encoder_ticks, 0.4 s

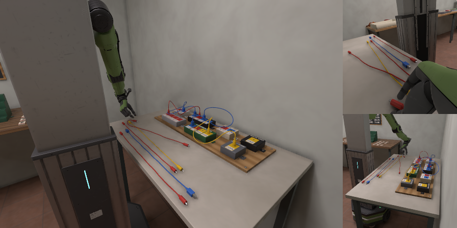R joints 32 11 28 -112 -137, 330 -330 841, -42 -50 -76, -77 64 0, 13, tips 15 27 125, 15 66 125, 6 44 74, -10 40 66. Torso joints 867. Base. Camera -758 -60 1258, 82 -44 -36, -48 -88 -2
2411,2179,2365,769,486,13,15,27,125,15,66,125,6,44,74,-10,40,66,867,0,0,2048

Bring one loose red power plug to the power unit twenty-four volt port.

2362,2170,2410,777,482,13,15,26,125,15,66,125,6,44,75,-10,40,66,867,0,0,2048
